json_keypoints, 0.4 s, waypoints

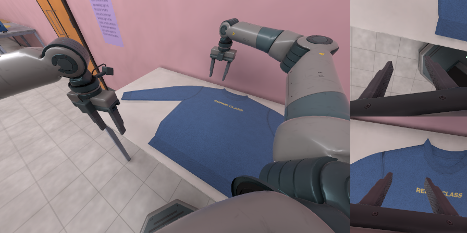R 673 -579 938, 5 -9 -99, -85 -52 0, 75. L 485 72 947, 0 0 -100, -61 -79 0, 75. Base. Head -24 46. Camera 129 -34 1304, 63 -28 -72, -41 -91 0
{"right": {"points": [666.7, -568.8, 1057.2, 713.7, -554.5, 937.8, 632.3, -604.0, 937.8]}, "left": {"points": [484.7, 72.0, 1066.7, 455.7, 34.5, 946.7, 513.7, 109.7, 946.7]}, "base": [0.0, 0.0, 0.000], "head": [-0.421, 0.798]}

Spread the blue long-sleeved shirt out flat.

{"right": {"points": [679.6, -589.6, 1011.7, 725.2, -573.0, 892.0, 643.9, -622.6, 892.1]}, "left": {"points": [401.1, -70.5, 1024.8, 363.0, -98.0, 904.6, 439.9, -42.3, 904.9]}}
